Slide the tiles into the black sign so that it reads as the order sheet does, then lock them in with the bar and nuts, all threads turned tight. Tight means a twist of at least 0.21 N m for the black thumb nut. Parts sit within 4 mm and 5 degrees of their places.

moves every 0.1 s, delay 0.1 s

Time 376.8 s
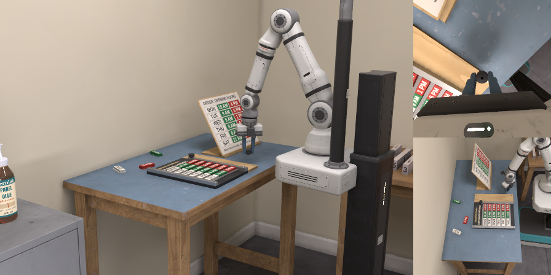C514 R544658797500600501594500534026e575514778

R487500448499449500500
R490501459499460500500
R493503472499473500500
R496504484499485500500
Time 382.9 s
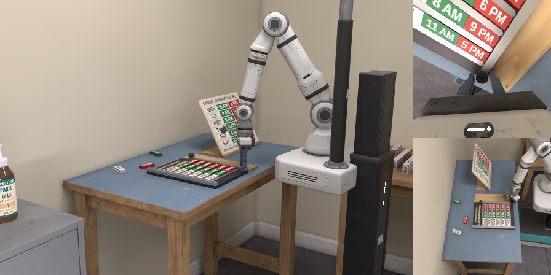C514 R538664775501600500481500598035e566517769

R500500500500437500500
R501500500500436500500
R500499500500436500500
R500499500500436500500
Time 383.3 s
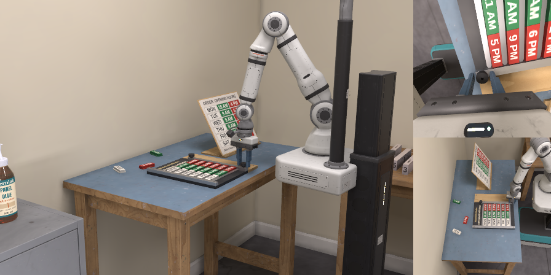C514 R538664775500600500412500548035e566517769

R500500500500436500500
R500500500500437500500
R500500500500437500500
R500499500500436500500
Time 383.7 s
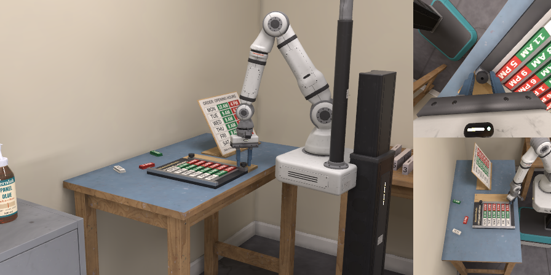C514 R538664775500600500407500462035e566517769

R501500500500436500500
R500500500500436500500
R500500500501436500500
R500499500501436500500
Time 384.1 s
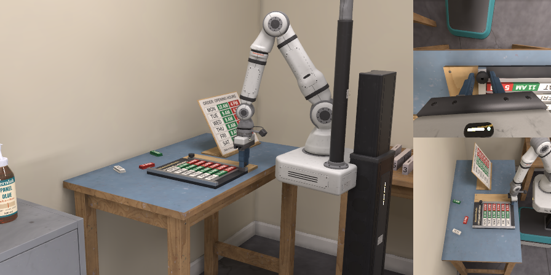C514 R538664775500600500471500404035e566517769

R501499500500437500500
R500500500500437499500
R500500500500436500500
R500500500501436500500
